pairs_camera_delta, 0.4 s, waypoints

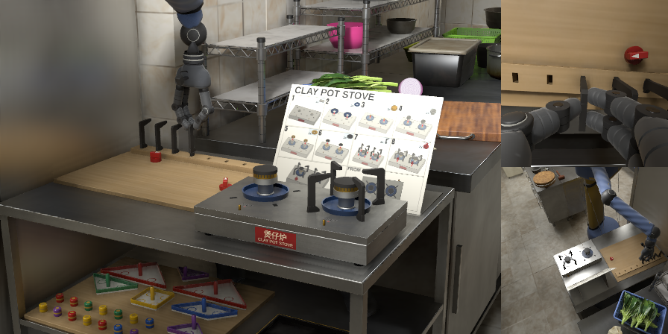R -170 -132 2293, -3 95 31, -85 -19 49, 3, tips 0 -14 176, 15 11 178, -15 11 178. Base. Camera 1450, -2 -96 -29

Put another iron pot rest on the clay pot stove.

position x=+40 y=+0 z=-75 rotation rx=+0.4 ry=-13.4 rz=-4.7 grip=-3 thumb thumb_x=+0 thumb_y=+13 thumb_z=-5 index index_x=+0 index_y=-11 index_z=-5 middle middle_x=+0 middle_y=-10 middle_z=-4 | base forward=+0 left=+0 turn_left=+0.0
